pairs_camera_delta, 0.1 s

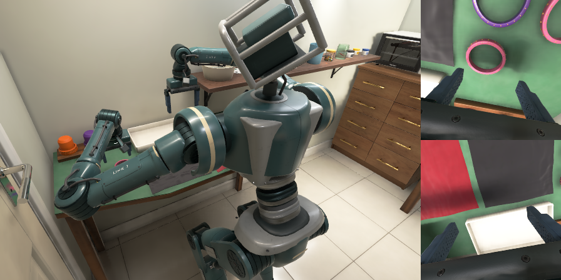R -111 -136 945, -2 84 55, -87 25 -42, 110. L -377 64 934, -17 65 74, -86 27 -44, 84. Base. Camera 1374, 2 -83 -55

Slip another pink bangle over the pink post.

R: position x=+0 y=+0 z=+0 | L: position x=+15 y=+9 z=+7 rotation rx=+0.0 ry=+0.2 rz=-0.1 | base forward=+0 left=+0 turn_left=+0.0
